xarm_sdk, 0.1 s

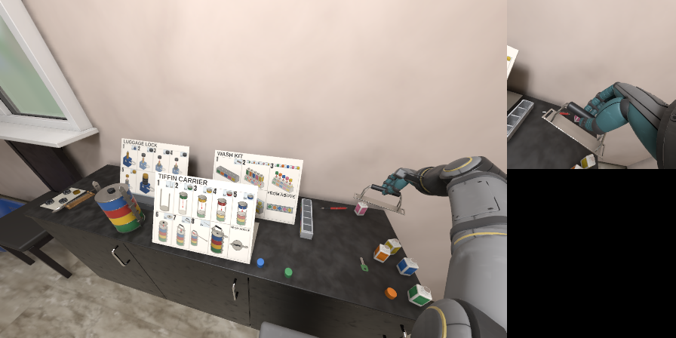R 492 -129 319, 23 25 -94, 93 -33 14, 11, tips 13 27 104, 17 50 105, 4 50 105. Base. Head 13 35. Camera 25 178 664, 80 18 -57, 22 -97 0
arm.set_servo_cartesian([491.8, -128.6, 318.8, 171.4, -17.9, 73.4])
arm.set_gripper_position(113)
arm.move_thumb(13.1, 26.6, 104.3)
arm.move_index(17.1, 50.2, 105.1)
arm.move_middle(3.6, 49.7, 105.4)
base.move(0.0, 0.0, 0.0)
head.move(13.0, 35.0)

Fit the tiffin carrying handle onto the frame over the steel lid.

arm.set_servo_cartesian([432.2, -98.5, 337.8, 171.7, -18.8, 88.2])
arm.set_gripper_position(0)
arm.move_thumb(14.0, 40.9, 99.9)
arm.move_index(16.8, 41.3, 102.0)
arm.move_middle(3.9, 44.2, 103.2)
head.move(12.9, 35.1)
